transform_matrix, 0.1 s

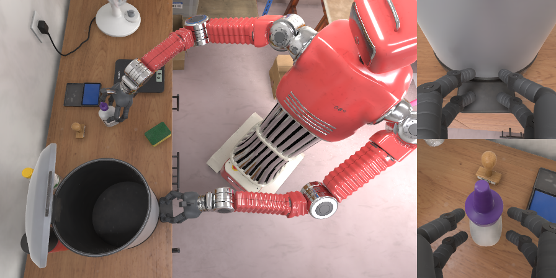R 594 -574 85, 58 -21 -78, -34 -94 0, 56, tips 18 -36 147, 18 36 147, -18 36 147, -18 -36 147. L 702 -154 44, 62 -56 -55, -67 -74 0, 30, tips 18 23 147, 18 -23 147, -18 -23 146, -18 23 146. Camera 731 -63 1065, -31 -15 -94, -67 73 11
right matrix: 0.736 -0.341 0.584 0.594 -0.265 -0.940 -0.214 -0.574 0.622 0.003 -0.783 0.085; gripper: 0.056; thumb: 0.018 -0.036 0.147; index: 0.018 0.036 0.147; middle: -0.018 0.036 0.147; ring: -0.018 -0.036 0.147
left matrix: 0.405 -0.672 0.620 0.702 -0.371 -0.740 -0.561 -0.154 0.836 -0.003 -0.549 0.044; gripper: 0.030; thumb: 0.018 0.023 0.147; index: 0.018 -0.023 0.147; middle: -0.018 -0.023 0.146; ring: -0.018 0.023 0.146

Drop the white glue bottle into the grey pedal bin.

right matrix: 0.737 -0.341 0.584 0.594 -0.265 -0.940 -0.214 -0.574 0.622 0.003 -0.783 0.086; gripper: 0.058; thumb: 0.018 -0.037 0.147; index: 0.018 0.037 0.147; middle: -0.018 0.037 0.147; ring: -0.018 -0.038 0.147
left matrix: 0.415 -0.671 0.614 0.701 -0.376 -0.742 -0.555 -0.152 0.828 -0.001 -0.561 0.035; middle: -0.018 -0.023 0.147; ring: -0.018 0.023 0.147
